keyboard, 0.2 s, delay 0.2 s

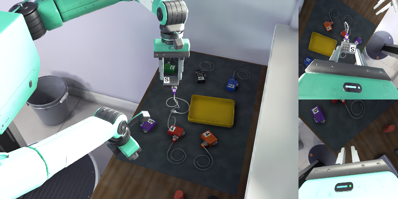R -93 842 539, 19 97 16, 63 0 -77, 20. L 41 708 750, -3 95 -30, -100 -2 2, 49. Camera 941, -3 74 67, 100 4 0

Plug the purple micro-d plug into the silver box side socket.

L> d16 f2 w41 q9 l2 x10
